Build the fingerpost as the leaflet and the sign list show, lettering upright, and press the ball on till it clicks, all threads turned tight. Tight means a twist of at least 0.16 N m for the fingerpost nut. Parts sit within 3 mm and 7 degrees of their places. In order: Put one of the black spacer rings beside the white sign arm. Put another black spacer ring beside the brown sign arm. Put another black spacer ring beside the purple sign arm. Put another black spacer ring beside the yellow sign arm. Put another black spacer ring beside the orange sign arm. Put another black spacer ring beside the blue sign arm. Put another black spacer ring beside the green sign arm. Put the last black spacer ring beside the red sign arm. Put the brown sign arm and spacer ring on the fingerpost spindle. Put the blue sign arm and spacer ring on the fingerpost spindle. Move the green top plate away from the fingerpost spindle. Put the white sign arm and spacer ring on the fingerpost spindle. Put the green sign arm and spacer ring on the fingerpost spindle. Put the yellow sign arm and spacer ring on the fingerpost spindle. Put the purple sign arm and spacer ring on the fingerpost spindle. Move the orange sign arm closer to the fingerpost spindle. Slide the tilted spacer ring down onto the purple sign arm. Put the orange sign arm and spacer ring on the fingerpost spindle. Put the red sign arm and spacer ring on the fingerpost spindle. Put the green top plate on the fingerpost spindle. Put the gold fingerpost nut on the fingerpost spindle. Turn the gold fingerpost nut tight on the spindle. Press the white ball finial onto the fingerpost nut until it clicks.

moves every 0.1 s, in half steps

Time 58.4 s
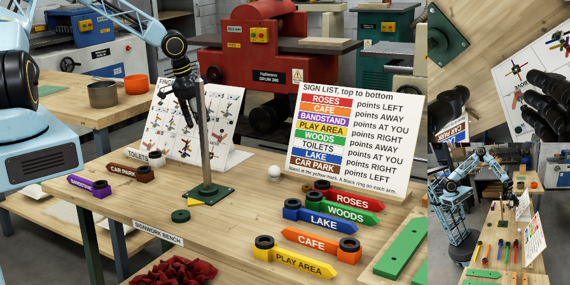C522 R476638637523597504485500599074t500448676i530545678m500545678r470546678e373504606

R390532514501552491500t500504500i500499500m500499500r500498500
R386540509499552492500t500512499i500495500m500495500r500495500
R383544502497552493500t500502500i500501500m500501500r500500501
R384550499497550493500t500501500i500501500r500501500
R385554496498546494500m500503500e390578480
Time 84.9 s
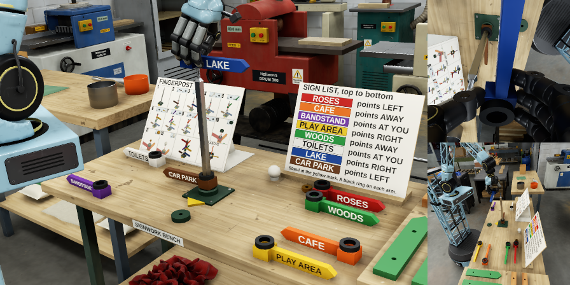C522 R482567582472594519441499419038t500471674i530519677m500532678r470532678e412443526

R472490568
R488500541
hold
hold
hold
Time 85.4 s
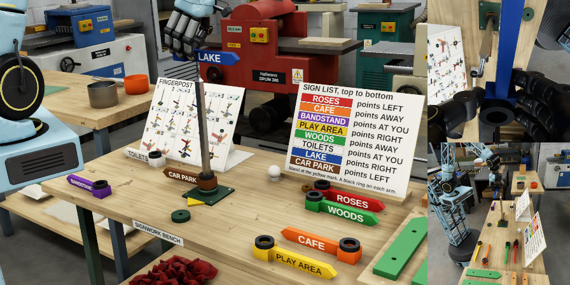C522 R478566591471594518441498419038t500471674i530519677m500532678r470532678e411444528

R515500507
R530500512497500499500
R538502516497502497500
R535504514497502497500
R524510508
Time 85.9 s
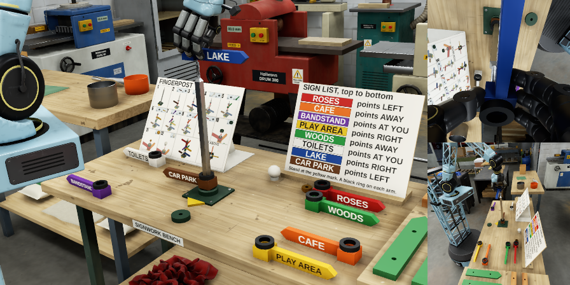C522 R484567594472595517441497420038t500471674i530519677m500532678r470532678e415446533

R517522504499500498500
R507540502
R501554502
R500558500
R499554498
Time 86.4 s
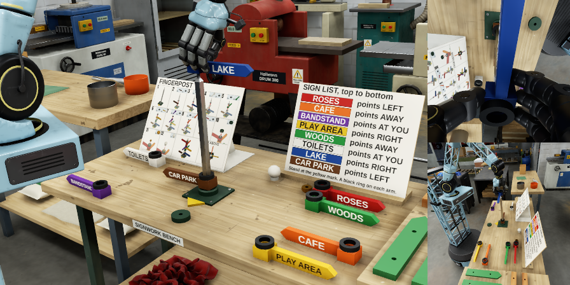C522 R487578595473595517441497420038t500471674i530519677m500532678r470532678e420450539

R499546498
R499540498
R500536500
R500532500
R500518500
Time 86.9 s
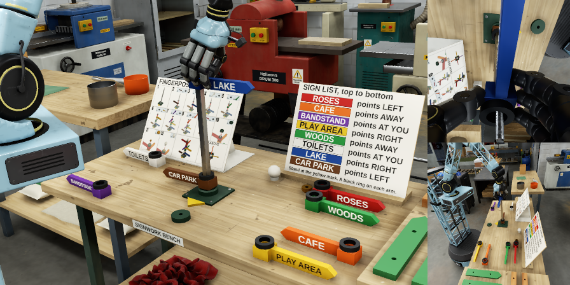C522 R487589595473595517441497420038t500471674i530519677m500532678r470532678e423453543

R500506500
Ri500488495m500481495
hold
R500502500
R500524500
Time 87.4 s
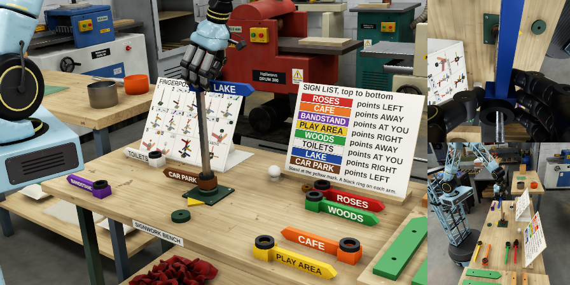C522 R487590595473595517440497420038t500471675i530519677m500532678r470531678e424453543

R499554498
R500582500
R500600500
R499608498
R499612498
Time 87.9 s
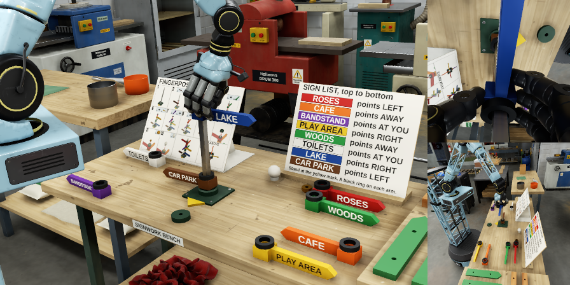C522 R487614595472595517441497420038t500471675i530519677m500532678r470531678e433461552

R500612500
R499614498
R499614498
R499612498
R500602500499500498500
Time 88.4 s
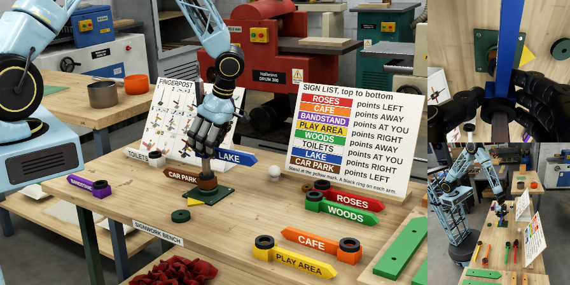C522 R487644595472595517441497420038t500471675i530519677m500532678r470531678e448478563

R499588498
R499566498
R499546498
R499522498
R499506498
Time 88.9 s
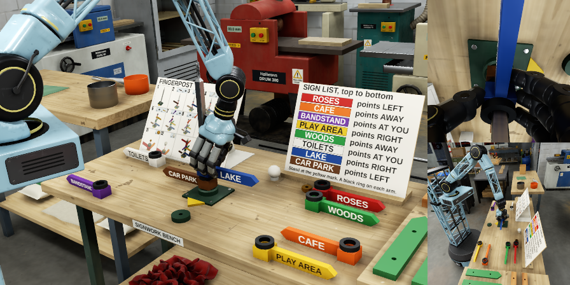C522 R487657595473595517440497420038t500471675i530519677m500532678r470531678e456488567

hold
hold
R500500500
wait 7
R500500500501500502500t500517495i500492497m500487497r500489498
R499502498503500503500t500505499i500498499m500496499r500497499
Rt500499500i500501500m500501500r500501500
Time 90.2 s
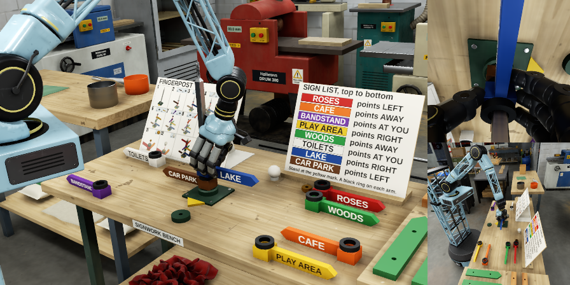C522 R487657595472594518440497420039t500470675i530519677m500532678r470532678e457489566

hold
Ri500501500m500501500r500501500
R501498497t500500499i500501500m500501500r500501500
R512478487t500497500i500504500m500503500r500503500
R523454470497500499500t500492500i500510500m500507500r500507500
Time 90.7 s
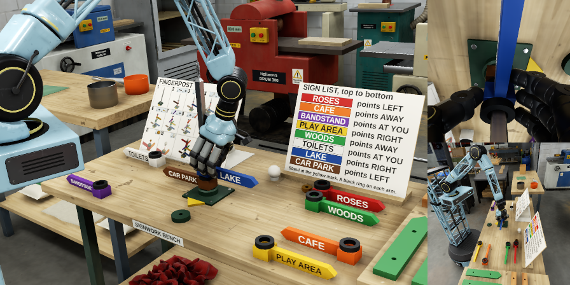C522 R488656594472594518440497420044t500467675i530521677m500534678r470534678e457488565

R517438442495502493500t500487501i500517501m500510500r500510500
R498442422491502488500t500486501i500520501m500511500r500512500
R467472414490502485500t500487501i500519501m500512500r500512500
R438510416487500482500t500488500i500516500m500512500r500512500
R418546430486500480500t500491500i500512500m500509500r500509500
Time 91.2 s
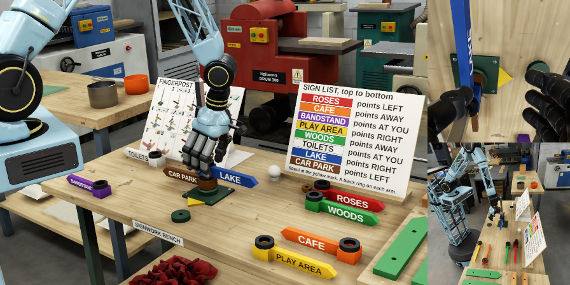C522 R484647574483598512439499421075t500451676i530545678m500549678r470549678e449474558

R416562446486502480500m500505500r500505500
R429562460487502483500m500501500r500501500
R446554471489500487500m500499500r500499500
R455548476492500490500
R461550481493500492500
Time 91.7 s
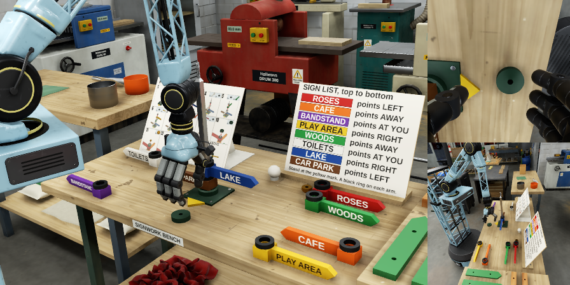C522 R467662564497600502438500421084t500446676i530552678m500553678r470553678e455478556

R473552485495500493500
R479546491
R492524497
hold
R499498503500502500500
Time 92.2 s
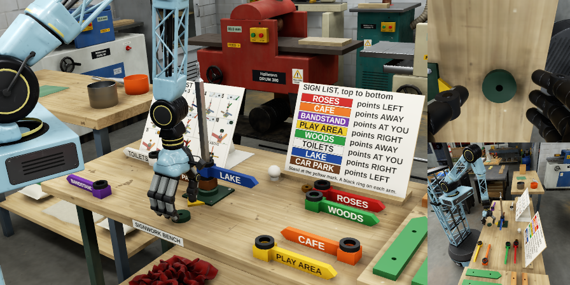C522 R463670562500600500439500421084t500446676i530552678m500553678r470553678e469487549

hold
hold
R500518500t500503500i500497500m500497500r500497500
R500536500t500505500i500495500m500495500r500495500
R500538500r500495500
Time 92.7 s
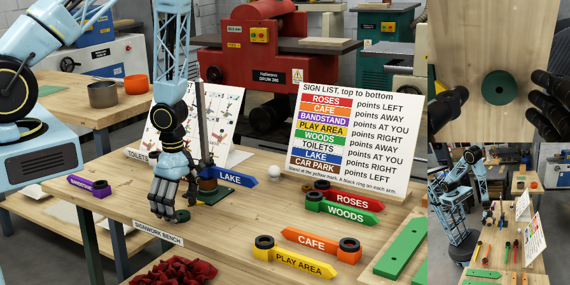C522 R463674562500600500438500422081t500447676i530551678m500551678r470551678e473491549

R500526500t500505500i500495500m500495500r500495500
Rt500505500i500495500m500495500r500495500
R500504500t500503500i500498500m500498500r500498500
Rt500512499i500494500m500494500r500494500
Rt500520497i500490499m500490499r500490499
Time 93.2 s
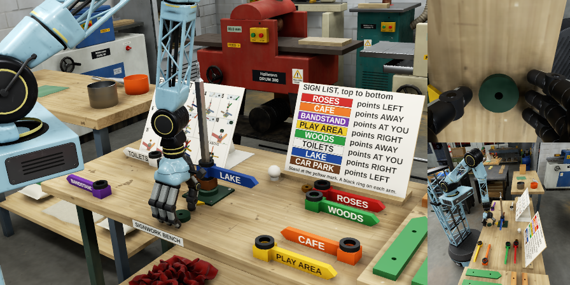C522 R463677562500600500438499422071t500452676i530546678m500547678r470546678e476494548

R501504502t500524495i500488498m500487498r500487498
R501502502t500527492i500483497m500483497r500483497
R503498501t500522494i500485498m500483498r500484498
Rt500521494i500486498m500479497r500486498
R500498500t500520494i500490498m500474495r500490499
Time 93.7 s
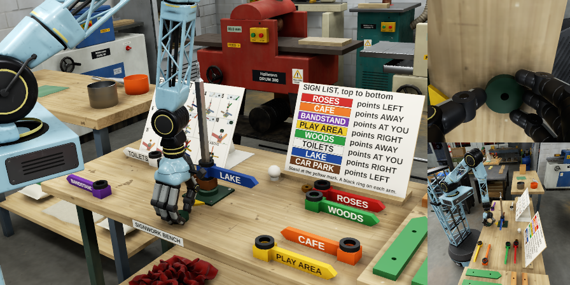C522 R463677562500600500438500422048t500472673i530529676m500542678r470526675e476494548

Rt500520494i500488498m500472495
Rt500521493m500472494
Rt500522493
Rt500523492
hold
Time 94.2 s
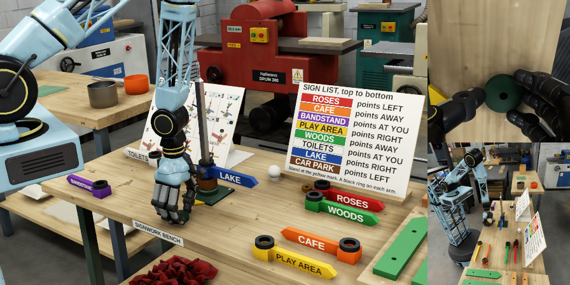C522 R463677562500600500438500422047t500470674i530527677m500541678r470523675e476494548

R502496499
R509472495
R520450484
R545466461
R565502446
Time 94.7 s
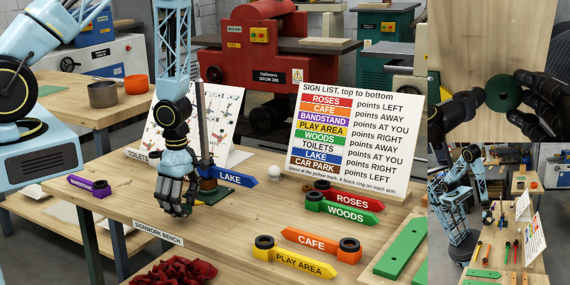C522 R468670558500600500438500422047t500470674i530527677m500541678r470523675e470486547

R554536456
R525544480
R502532495
hold
Rt500524491m500477496r500495499
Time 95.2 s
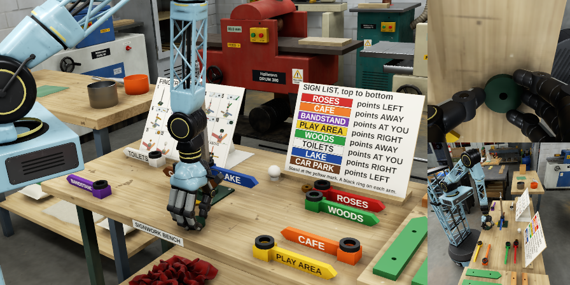C522 R475677552500600500438499422047t500470674i530527677m500540678r470522675e479493542

hold
R500500500500500500500
hold
hold
hold
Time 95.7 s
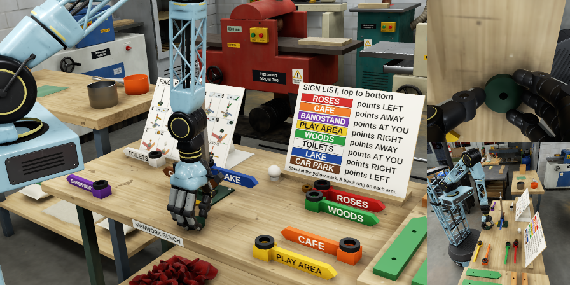C522 R475677552499600499438499422047t500470674i530527677m500540678r470522675e478493543

R500500500500500500500
hold
hold
hold
Rt500522492m500479496r500496499
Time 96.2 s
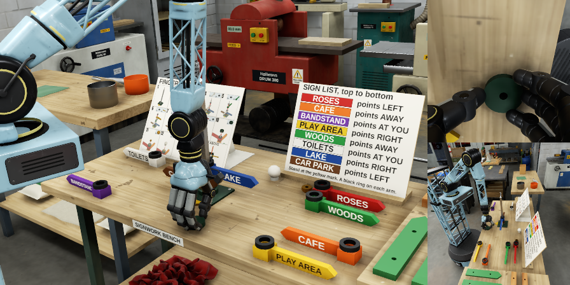C522 R475677552499600499438499422047t500470674i530527677m500541678r470522675e477493543

R500502500503500501500t500511497i500495499m500489499r500498500
R501504502504500500500t500499500i500500501m500500501r500500501
Ri500501500m500501500r500501500
R501504502
Rt500500499i500501499m500502500r500502499
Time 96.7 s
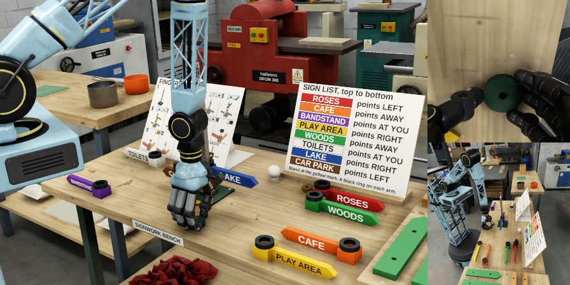C522 R475677552499600500438500422051t500468675i530528677m500542678r470523676e479493541

R499500503t500499500i500502500r500502500
R492476512503506501500t500494500i500507500m500506500r500508500
R482450526503518501500t500488501i500514501m500510500r500516502
R464438552503538503500t500485501i500515501m500511500r500519502
R448446577506556504500i500512501r500516502
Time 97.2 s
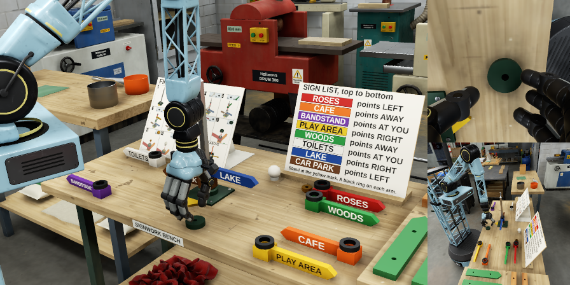C522 R471669558498600503427500431068t500459675i530540678m500550678r470537677e469485546

R444460590506566504500m500503500
R446472584505568502500m500499500
R451480579507564502500e504492481
R458484569507560502500m500497500r500501500e536506454
R461486572509562501500m500497500r500501500e548516452
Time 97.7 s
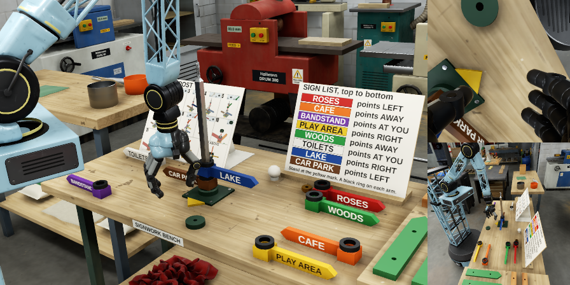C522 R457661579499600509401501483077t500452675i530546678m500552678r470546678e463480548

R464486574509562501500m500497500e544522464
R467488572509562501500m500497500e535524480
R469488571508564499500m500497500e526526496
R470488573507566497500m500497500
R471488577507566497500
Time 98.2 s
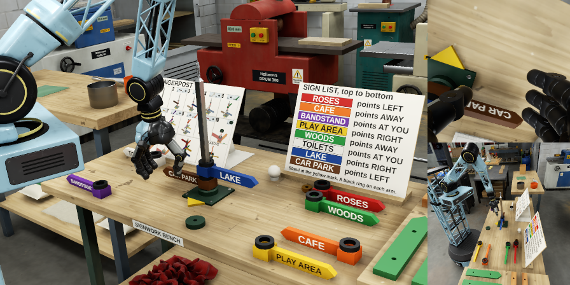C522 R448658598507599513409501541073t500452675i530546678m500548678r470546678e470485546

R472488579509566496500
R474488578509568495500
R477490579506568493500
R477490581504568494500
R478492583503568492500e470526567
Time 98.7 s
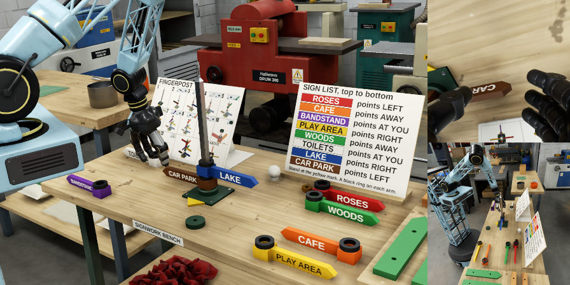C522 R442655619519598510451500587072t500452675i530546678m500547678r470546678e466491559

R479494585503568492500e469532570
R481496586502568493500e465536571
R483498590502568493500e462540574
R480504595501566491500e459550578
R479510598499566492500e456560581
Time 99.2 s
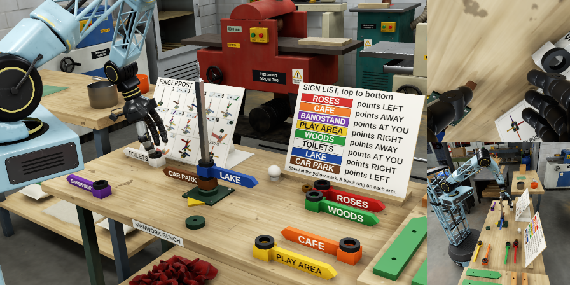C522 R437654642528596496512500599072t500452675i530546678m500547678r470546678e457502578

R478520600499566492500e454572582
R479530602499564492500e452584582
R479542591497556493500e456592575
R482550567498542494500e464584558
R491546538500526496500
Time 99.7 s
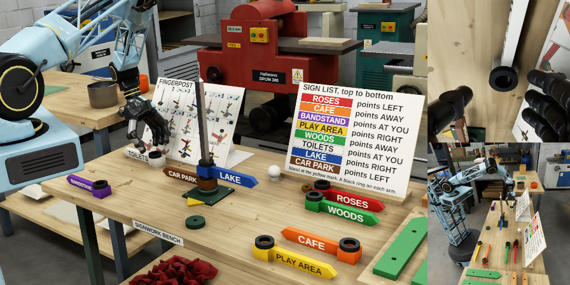C522 R431663666526594478562501579072t500452675i530546678m500547678r470546678e446524598

R497526516503512497500
hold
R502498499
hold
hold
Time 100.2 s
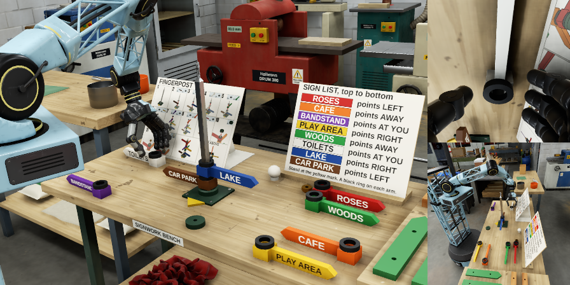C522 R431666668526594477566500575072t500452675i530546678m500547678r470546678e444527600

R502522499t500501501i500499500m500499500r500499501
R502542499500502500500t500504501i500495500m500495500r500496501
R501544497t500505500r500495500
R502530499500502500500t500505500i500495500m500495500r500495500
R499514498t500501500i500499500m500499500r500499500
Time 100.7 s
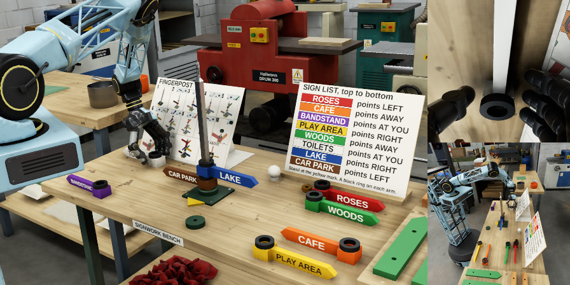C522 R431674668526594477567500574064t500456676i530542678m500543678r470542678e443533602

R499506498t500506499i500497499m500496499r500496499
Rt500513498i500493499m500493499r500493499
Rt500519496i500490499m500490498r500490498
Ri500490499m500491499r500491499
R497502499t500519494i500486498m500488498r500488498
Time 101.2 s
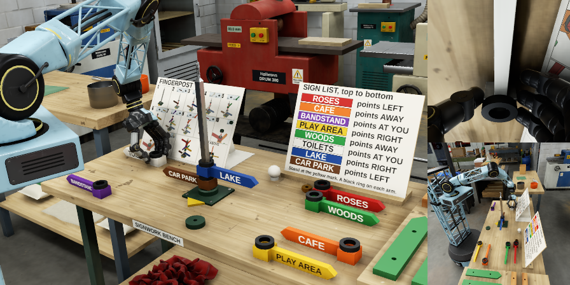C522 R431674668526594478567499574041t500470673i530535677m500534677r470534677e443533602

R497500499t500521493i500484497m500486497r500485497
R499498498i500489498m500485497r500485497
R499498498t500521493i500491498m500482496r500483496
Rt500521493i500494499m500481496r500481496
hold
hold
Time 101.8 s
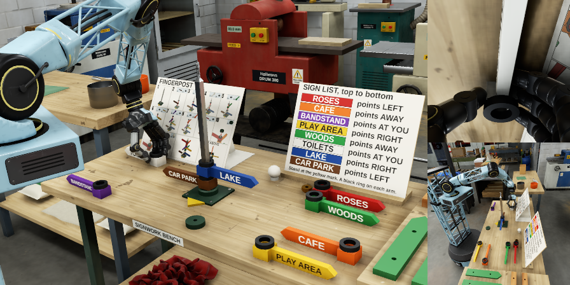C522 R431674667526594477567500574038t500472674i530521675m500533678r470532678e443533602

hold
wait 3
R500496500
R502472495501496502500e512478487
R508442488501490502500e517454477
R519408476500480500500e521420460
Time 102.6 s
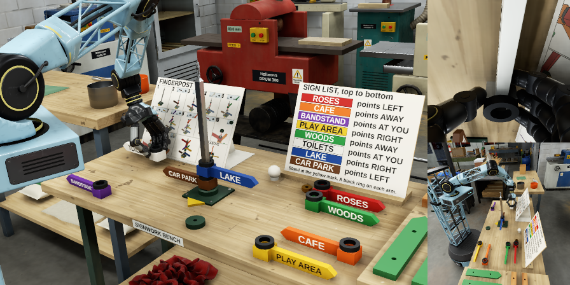C522 R432666666527594479563500578038t500472674i530521675m500533678r470532678e445528600

R526390462500470500500e524400446
R535382452500462500500e529388429
R541386444498456501500e531390418
R543388443498452501500e527390408
R544390441498450501500e524392399
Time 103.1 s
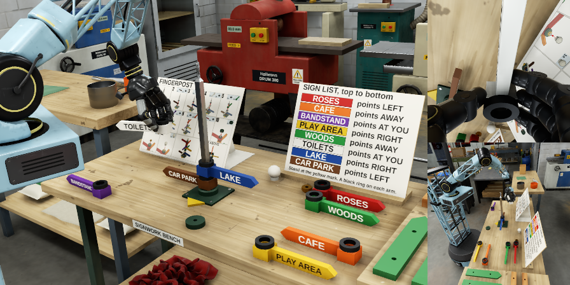C522 R442636653533594491528499596038t500472674i530521675m500533678r470532678e452499580

R545390438500448500500e520396390
R544390441500448500500e516400383
R539396445499450503500e509412383
R537402450499452503500e504422385
R534412455498456501500e499434391
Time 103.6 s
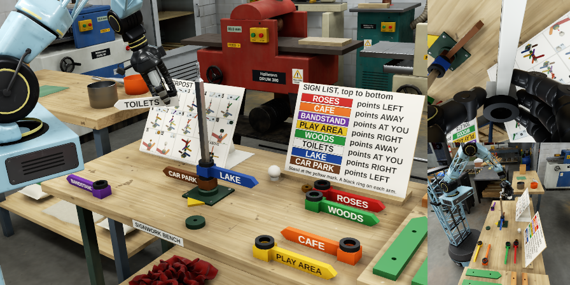C522 R453609639534594508482498598038t500472674i530521675m500533678r470532678e455474550

R532418460500460500500e496444399
R528424462500464500500e494452404
R528424462499466503500e476446409
R530426461499466503500e447438417
R528426462500466500500e428436422
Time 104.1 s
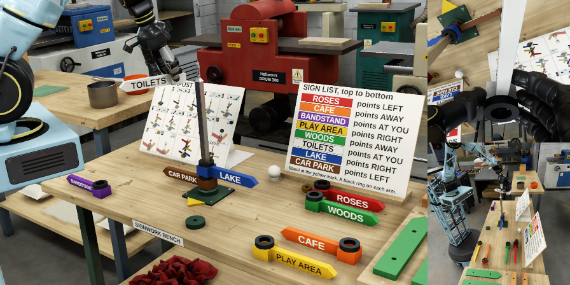C522 R460589628529594518450499587038t500472674i530521675m500533678r470532678e449458525

R528428460500468500500e426442428
R529432457501470502500e430452433
R531436458501472502500e434460437
R529440459501474502500e436468445
R530450455498478501500e442474454
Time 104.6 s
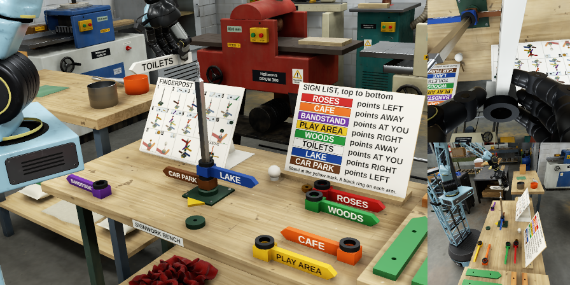C522 R467573618523594526429498570038t500472674i530521675m500533678r470532678e430445507

R530458450498480501500e446478458
R531464447501482502500e446480465
R531472446501484502500e447482473
R531486441500486500500e451486482
R524498455e465492492
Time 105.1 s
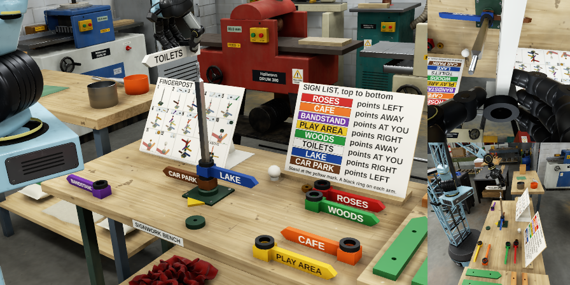C522 R475566603519594529419498559038t500472674i530521675m500533678r470532678e415440498

R512500476498496501500e484496497
hold
Ri500497500m500481495r500482495
hold
hold
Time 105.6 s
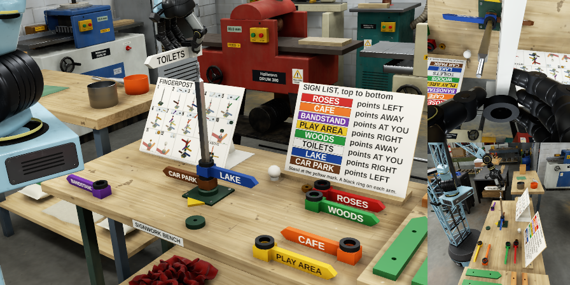C522 R476566602518594529419498558038t500472674i530521676m500533678r470532678e413440498

R505498490500502500500
R511498472
R513498461503502501500
R514500458
R513506467
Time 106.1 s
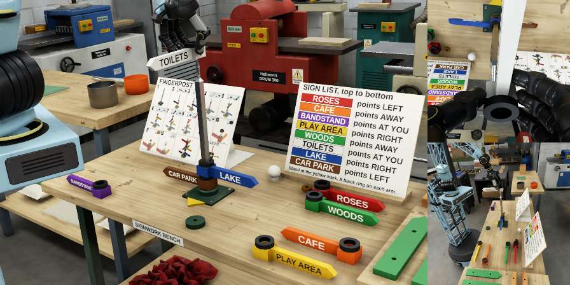C522 R479566594518594530420497559038t500472674i530521676m500533678r470532678e409439496

R507516480501500502500
R505532490
R503550497
R500558500
R498558501
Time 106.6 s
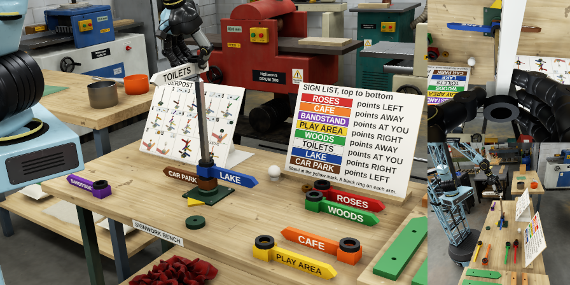C522 R480578593517594530420496559038t500472674i530521676m500533678r470532678e418441495

R497550499
R500542500
R500538500
R499534498
R499524498
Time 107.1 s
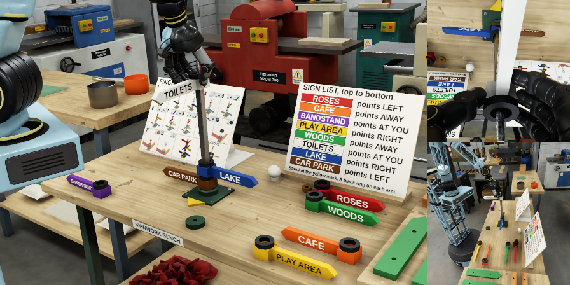C522 R480588592518594530420496559038t500472674i530521676m500533678r470532678e426444499

R500510500t500522493i500496498
hold
hold
hold
R500504500
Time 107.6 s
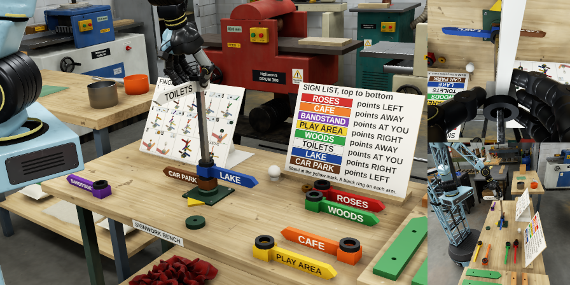C522 R480589592518594530420496559038t500472674i530520675m500533678r470532678e427444499

R500526500
R500552500
R498566501e541518534
R497566499e536518540
R497562499e531518548
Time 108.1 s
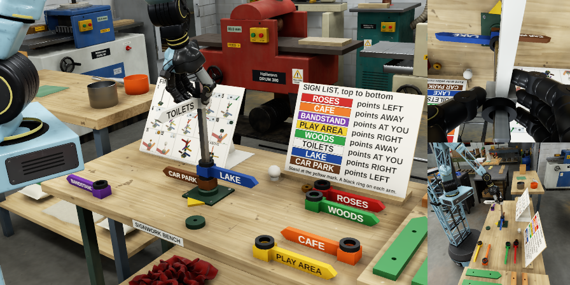C522 R480603592518594530420496559038t500472674i530521675m500533678r470532678e435447506

R500560500e522518552
R500556500497500499500e516516554
R497550499
R499548498
R500550500
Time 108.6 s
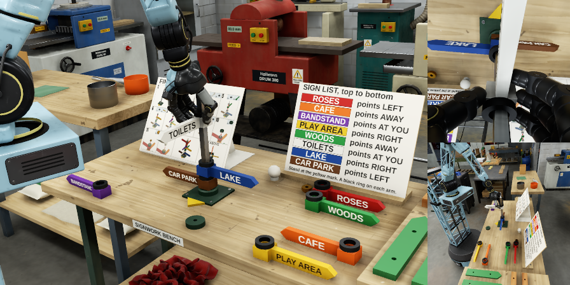C522 R480618592518594530420496559038t500472675i530521675m500533678r470531678e440452520

R500550500
R499550498
R499550498
R499550498e499526571
R499558498e505536575
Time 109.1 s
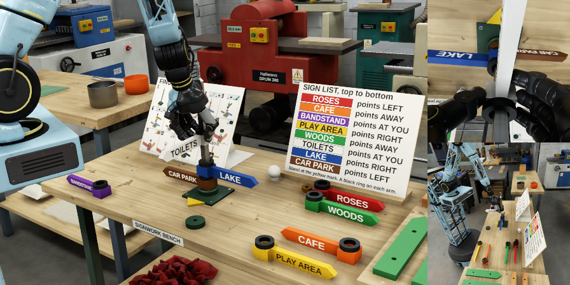C522 R480632592518594530420496559038t500472675i530521675m500533678r470531678e441458538

R500572500e512548588
R500572500e514552582
R501556497e509542563
R499532498e503526537
Re500512517
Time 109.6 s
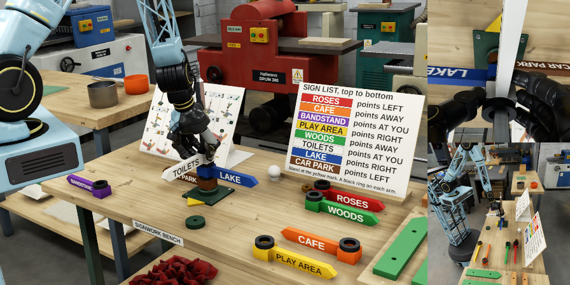C522 R480646593518594530420496559038t500472675i530521675m500533678r470531678e444469555

hold
hold
Rt500521492r500485495
R499500498501500497500t500510497i500498500m500491498r500493498
R499500498503500497500t500499500i500501500m500500501r500500501
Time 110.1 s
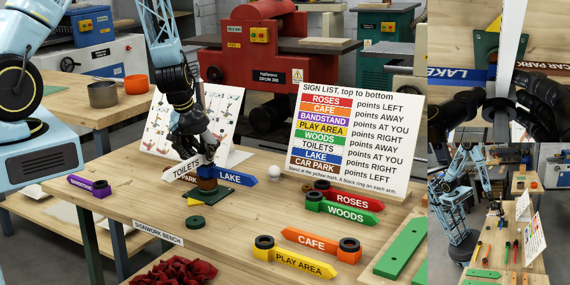C522 R480646592519593531420497559039t500471675i530521676m500533678r470531677e443469557

R500500500m500501500r500501500
Ri500501500
Rt500500499i500501500m500501500r500501500
R497496499t500499500i500502500m500501500r500501500
R486472490t500494500i500506500m500505499r500505500
